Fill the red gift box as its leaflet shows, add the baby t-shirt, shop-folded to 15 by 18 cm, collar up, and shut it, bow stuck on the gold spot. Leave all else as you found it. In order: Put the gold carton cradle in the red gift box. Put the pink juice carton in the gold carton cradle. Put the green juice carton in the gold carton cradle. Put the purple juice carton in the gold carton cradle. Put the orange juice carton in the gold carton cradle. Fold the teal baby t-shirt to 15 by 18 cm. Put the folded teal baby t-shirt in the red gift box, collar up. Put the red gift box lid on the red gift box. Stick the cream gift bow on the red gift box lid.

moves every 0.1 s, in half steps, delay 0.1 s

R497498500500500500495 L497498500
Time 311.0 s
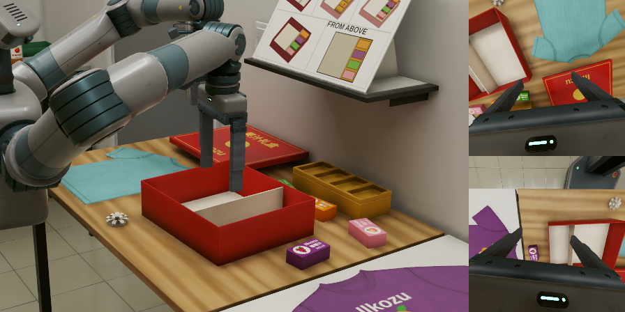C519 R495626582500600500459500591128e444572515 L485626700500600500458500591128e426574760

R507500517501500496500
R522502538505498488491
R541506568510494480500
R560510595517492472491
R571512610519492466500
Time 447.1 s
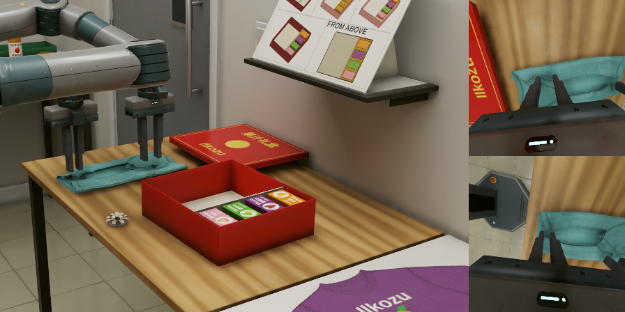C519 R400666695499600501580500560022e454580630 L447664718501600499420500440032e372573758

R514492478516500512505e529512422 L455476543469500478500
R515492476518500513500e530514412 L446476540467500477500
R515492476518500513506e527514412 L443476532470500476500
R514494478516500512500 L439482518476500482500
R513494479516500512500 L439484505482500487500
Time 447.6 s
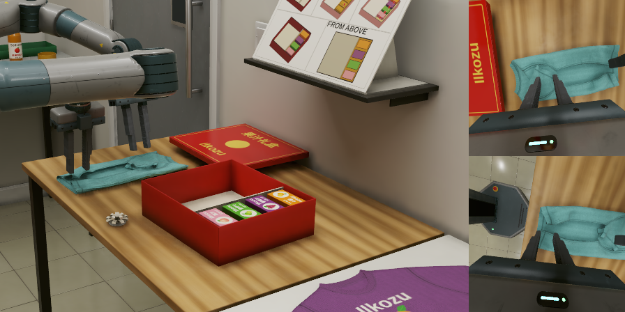C519 R402664692492599512580499560033e458582617 L438661726516597480420500440032e353575776

R510498480514500512500 L435492489
R507498480512500511500 L432496477494500498500
R509498481512500508500 L421500463
R507500483512500508500 L408504454e459492520
R505502483512500508500 L396504446e461492517
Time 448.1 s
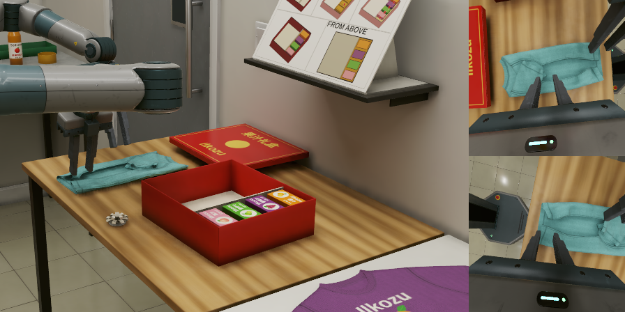C519 R405664687483596523580499560033e461587600 L422659723522593472420500440032e336576786

R503504484509500508500 L393506443e461490517
R503504487506500505500 L402508445
R502506491505500504500 L416510450
R500508494 L433514455
R501508496 L446518458
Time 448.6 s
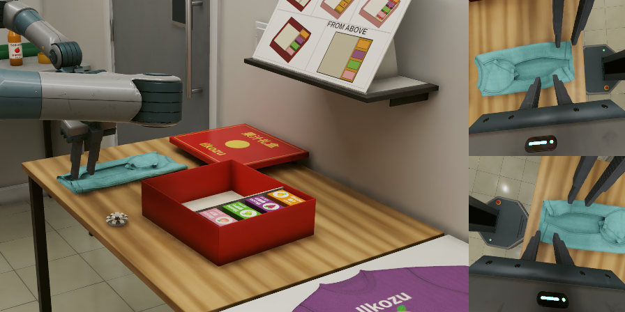C519 R406665685479594528580500560033e462590593 L403661713522593472420501439032e330574789

R501508496 L460524457
R500508497 L470528458
R500508497 L479526463
R498506499 L487522473
L493512483e512508495
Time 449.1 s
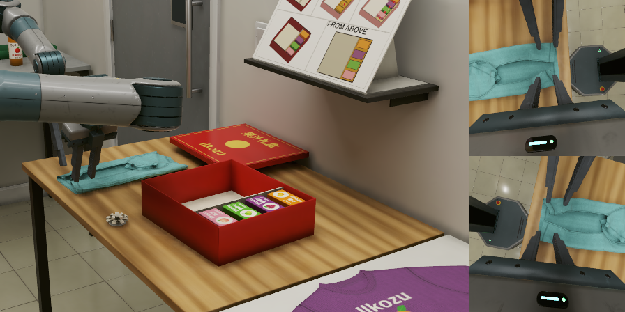C519 R407667684479593529580500560033e462592591 L395666704521593472420500440032e333579788

Le508500497
hold
hold
hold
hold
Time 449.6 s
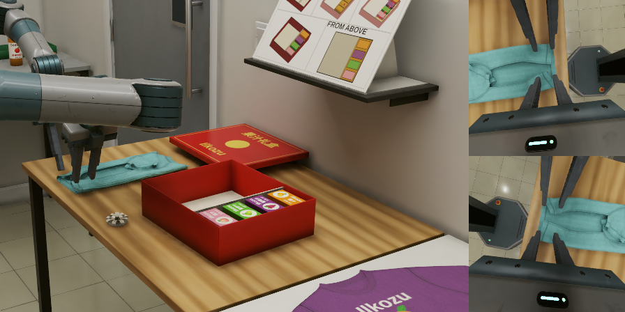C519 R407667684479593529580500560033e462592592 L394668702521593472420500440032e334579788

hold
hold
L498500499
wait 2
R500506500 L500506500
R502516501 L500514503
R503524503 L500524503
R502528504 L500528503
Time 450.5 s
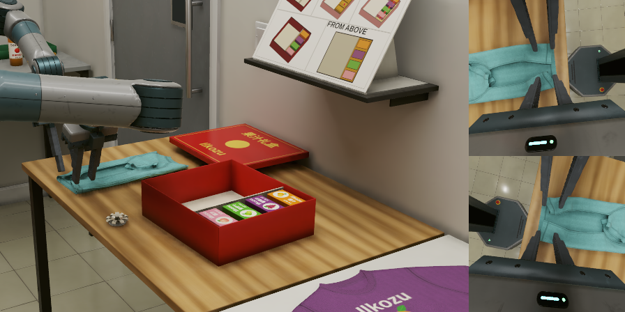C519 R407669684479593529580500560033e462593592 L394669702521593472420500440032e334580788

R500526503 L500526500
R500520500 L500520500
R498514499 L498514499
hold
R498506499 L498504499
